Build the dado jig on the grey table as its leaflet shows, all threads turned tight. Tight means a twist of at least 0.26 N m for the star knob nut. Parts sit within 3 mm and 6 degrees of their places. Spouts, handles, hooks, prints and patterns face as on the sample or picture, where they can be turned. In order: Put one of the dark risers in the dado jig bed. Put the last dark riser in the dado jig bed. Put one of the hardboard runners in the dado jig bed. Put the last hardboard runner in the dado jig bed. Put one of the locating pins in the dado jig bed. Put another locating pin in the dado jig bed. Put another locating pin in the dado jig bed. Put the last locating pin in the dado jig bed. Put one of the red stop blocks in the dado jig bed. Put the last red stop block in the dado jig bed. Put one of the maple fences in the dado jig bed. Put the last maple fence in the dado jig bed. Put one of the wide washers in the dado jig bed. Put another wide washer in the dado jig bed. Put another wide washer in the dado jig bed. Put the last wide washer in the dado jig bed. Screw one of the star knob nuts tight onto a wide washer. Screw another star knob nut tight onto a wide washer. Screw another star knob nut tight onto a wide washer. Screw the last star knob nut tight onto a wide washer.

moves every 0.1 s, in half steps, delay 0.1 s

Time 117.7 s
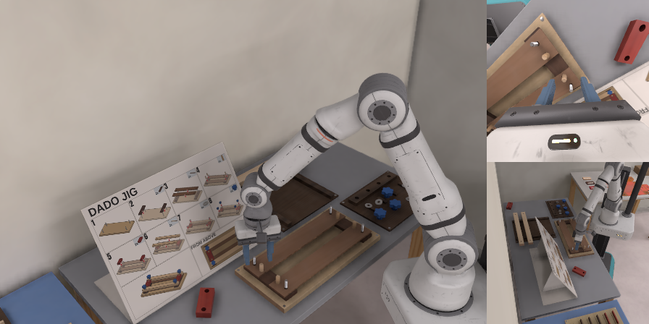C533 R499746511500600500402500481050e566625498

R418488452500516500500
R418494452500516500500
R420502452498516500500
R418512452498516500500
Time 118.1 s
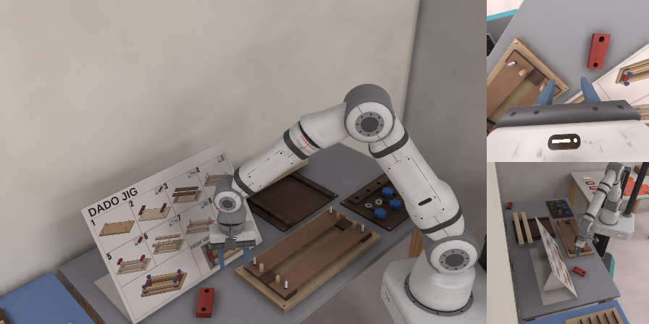C533 R483743501501600501400501493050e558629494

R422526454500516502500
R432540459500514502500
R455548472500512502500
R477548487500508500500
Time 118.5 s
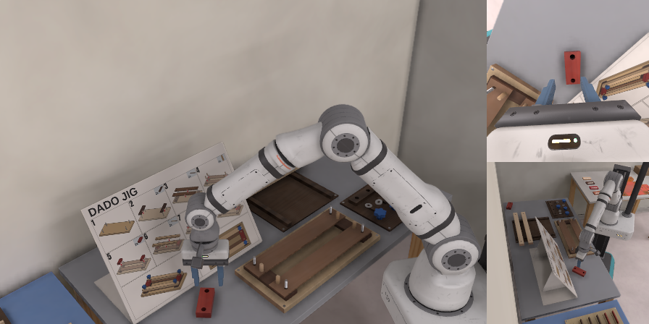C533 R467750492501600500400501504050e546639490

R492530496500504500500
R498512500
hold
hold
